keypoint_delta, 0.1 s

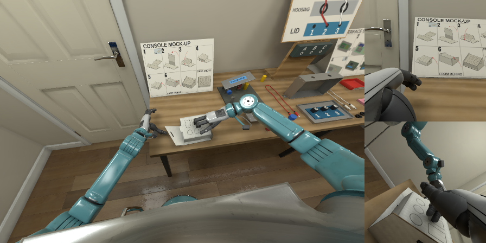R 106 509 341, -39 91 13, -91 -35 -23, 0, tips 64 96 80, 23 81 105, 5 84 111. L -118 524 382, 57 66 49, 45 24 -86, 96, tips 15 24 116, 21 -118 117, 5 -118 118. Base. Head -10 54. Camera 1372, 0 81 59, 100 0 0

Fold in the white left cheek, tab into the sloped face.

R500503502501500499501501499t500500500i500500500m500499500 L523496505500500500500500500t500500500i500500500m500501500 B500500500
